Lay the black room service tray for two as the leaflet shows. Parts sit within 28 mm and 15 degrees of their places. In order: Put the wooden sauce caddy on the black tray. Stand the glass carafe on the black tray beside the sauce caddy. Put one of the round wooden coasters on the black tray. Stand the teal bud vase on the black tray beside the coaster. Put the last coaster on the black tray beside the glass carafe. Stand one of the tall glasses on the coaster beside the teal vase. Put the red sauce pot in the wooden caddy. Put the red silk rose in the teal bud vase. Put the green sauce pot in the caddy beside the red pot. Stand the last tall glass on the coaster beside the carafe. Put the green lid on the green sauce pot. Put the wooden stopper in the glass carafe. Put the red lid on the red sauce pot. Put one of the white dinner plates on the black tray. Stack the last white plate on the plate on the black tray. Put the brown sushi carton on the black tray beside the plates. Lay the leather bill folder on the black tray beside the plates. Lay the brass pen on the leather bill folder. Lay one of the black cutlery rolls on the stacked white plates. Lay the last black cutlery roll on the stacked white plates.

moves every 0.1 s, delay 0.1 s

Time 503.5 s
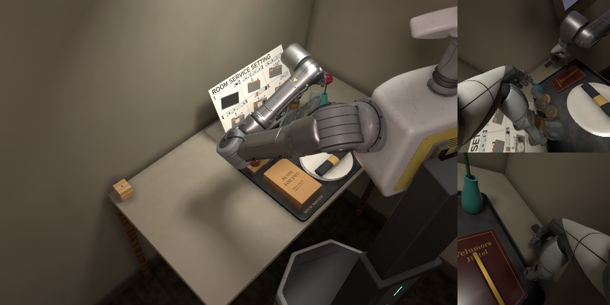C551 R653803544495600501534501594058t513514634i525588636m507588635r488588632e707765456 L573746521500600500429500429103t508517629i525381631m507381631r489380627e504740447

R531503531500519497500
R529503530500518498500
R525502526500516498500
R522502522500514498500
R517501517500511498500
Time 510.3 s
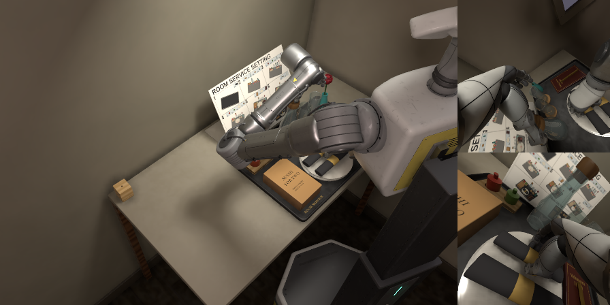C551 R589807501500600500431500572035t514522634i525574636m507574635r489573631e693768465 L573746520500600500429500429103t508517629i525381631m507381631r489380627e504740447

R506468495500495500500t499495500i500508500m500507500r500509500e504496513
R510462491500492500500t499495500i500508500m500508500r500510500e509494516
R512462489500490500500t500498500e510494517
R511465489500490500500e508494516
R510470490499492499500
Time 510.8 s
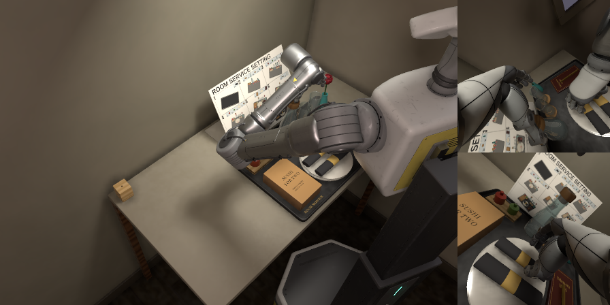C551 R594789497500600501422499563049t513518634i525583636m507583635r489584631e697765472 L573746520500600500429500429103t508517629i525381631m507381631r489380627e504740447

R508476492499493499500
R505486496
hold
hold
hold
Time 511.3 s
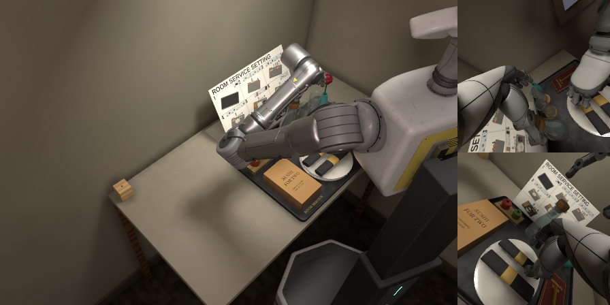C551 R596783495500600500418500558048t513518634i525583636m507583635r489584631e698764475 L573746521500600500429500429103t508517629i525381631m507381631r489380627e504740447

hold
hold
hold
hold
hold
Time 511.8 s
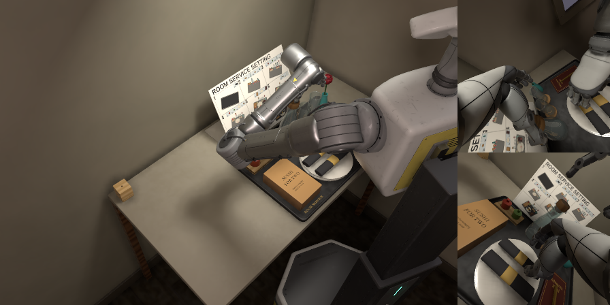C551 R596783495500600500418500558048t513518634i525583636m507583635r489584631e698764475 L573746520500600500429500429103t508517629i525381631m507381631r489380627e504740447

hold
hold
hold
hold
hold
